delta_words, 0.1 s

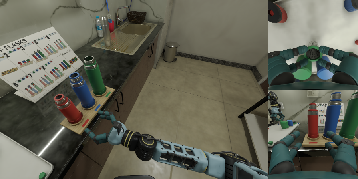R -159 432 205, -91 0 41, 41 0 91, 69, tips 19 -42 131, 19 43 132, -19 42 131, -19 -43 132. L -696 451 31, 0 100 0, -82 0 58, 22, tips 19 19 108, 19 -19 108, -19 -19 108, -19 19 108. Base. Camera 1369, 0 74 68, 100 0 0

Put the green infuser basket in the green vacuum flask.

R right 0 close 1t500500500i500500500m500501500r500500500 L right 1 up 10 away 1 tipaway 0 close 15t500498499i500503499m500503498r500498499 B500500500
